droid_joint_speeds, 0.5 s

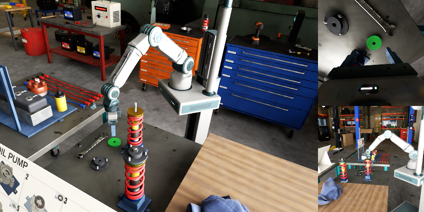R joints -24 49 1 88 0 43 31, 583 244 116, 0 1 -100, -11 -99 -1, 88. Torso joints 517. Base. Camera 773 1217 868, -36 -77 -52, -92 38 7

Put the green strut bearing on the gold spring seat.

[0.01, 0.17, 0.00, 0.07, 0.00, -0.24, -0.01, 0.20, 0.000, 0.000, 0.000, 0.000]
